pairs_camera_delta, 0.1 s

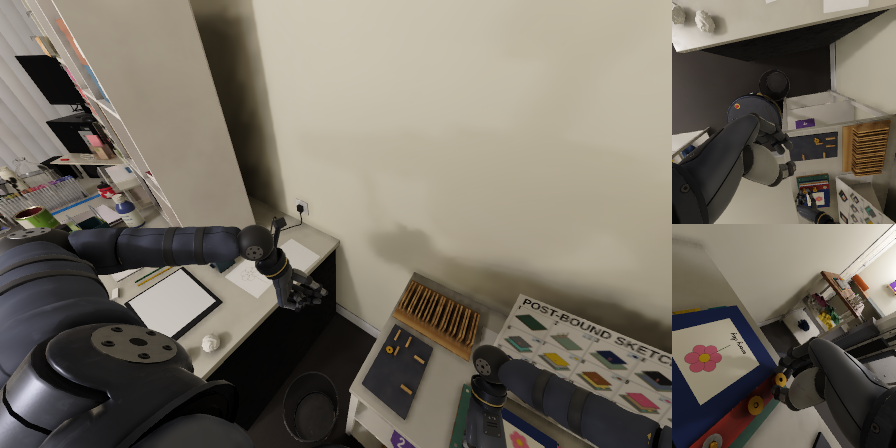R 338 523 535, 0 77 64, -18 63 -76, 16, tips 15 31 124, 24 62 125, 7 62 125, -10 40 66, -22 39 59. L -42 180 571, 87 44 24, 48 -64 -60, 17, tips 15 -31 125, 24 -62 126, 6 -63 125, -10 -40 66, -21 -39 60. Base. Camera 808, 0 -77 -64

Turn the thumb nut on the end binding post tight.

R: position x=+0 y=+0 z=+1 rotation rx=+0.0 ry=+1.4 rz=+1.1 grip=-16 thumb thumb_x=+2 thumb_y=+18 thumb_z=-6 index index_x=-1 index_y=-7 index_z=-3 middle middle_x=-1 middle_y=-8 middle_z=-4 ring ring_x=+0 ring_y=+0 ring_z=-3 little little_x=+1 little_y=+0 little_z=-2 | L: position x=+0 y=+0 z=+0 grip=-1 thumb thumb_x=+1 thumb_y=-1 thumb_z=-1 index index_x=+0 index_y=+0 index_z=+0 middle middle_x=+0 middle_y=+0 middle_z=+0 ring ring_x=+0 ring_y=+0 ring_z=+0 little little_x=+0 little_y=+0 little_z=+0
